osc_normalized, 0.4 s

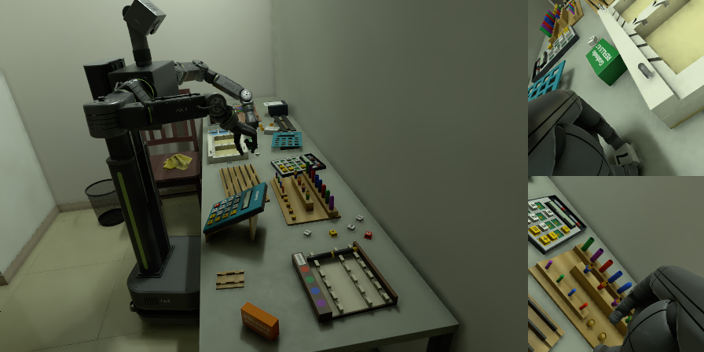R 473 -316 212, 0 0 -100, 91 42 0, 13, tips 12 21 104, 12 57 106, 6 36 62, -9 34 55, -18 33 50. L 394 408 15, 0 0 -100, -35 94 0, 8, tips 13 -25 104, 13 -53 106, 5 -37 59, -8 -34 53, -17 -33 48. Base. Camera 624 -1341 640, -9 89 -45, 100 7 -7

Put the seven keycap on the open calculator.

[0.000, 0.000, 0.000, 0.000, 0.000, 0.000, 0.67, 0.000, 0.000, 0.000, 0.000, 0.000, 0.000, 0.000, 0.000, 0.000, 0.000, 0.000, 0.000, 0.000, 0.000, 0.000, -0.002, -0.009, -0.005, 0.000, 0.000, 0.000, 1.00, 0.000, 0.000, 0.000, 0.000, 0.000, 0.000, 0.001, -0.001, -0.015, 0.000, -0.003, -0.008, -0.003, -0.007, -0.012, 0.000, 0.000, 0.000]
